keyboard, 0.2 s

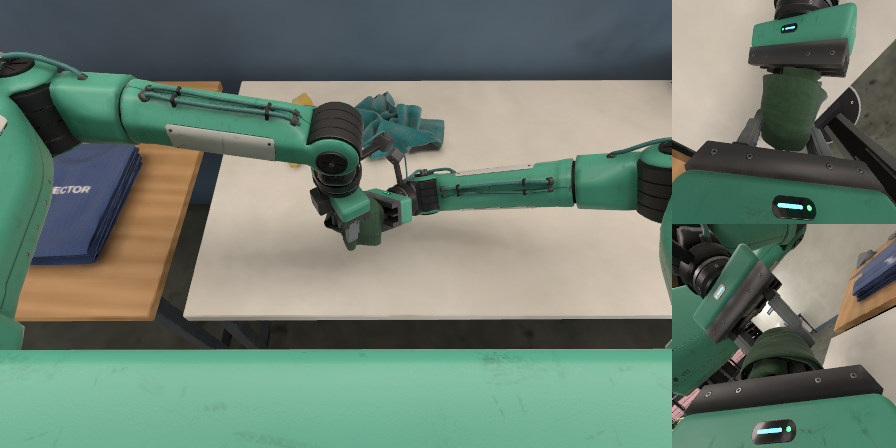R 10 491 322, -86 -22 -46, -49 56 66, 12. L 12 500 322, 7 100 4, 47 0 -88, 56. Base. Head 0 57. Camera 664, 0 84 54, 100 0 0

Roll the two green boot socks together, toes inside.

R> a6 r2 s3 k2 l1 L> z8
